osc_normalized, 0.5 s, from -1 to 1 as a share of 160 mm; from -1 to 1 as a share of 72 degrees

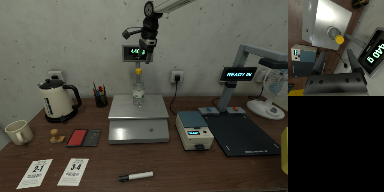R 720 -48 389, 26 -2 -96, 92 -30 26, 58. Camera 311 414 551, 56 -65 -52, -75 -67 2

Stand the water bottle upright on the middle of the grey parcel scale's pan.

[-0.148, 0.015, 0.056, -0.004, -0.053, 0.000, -0.72]
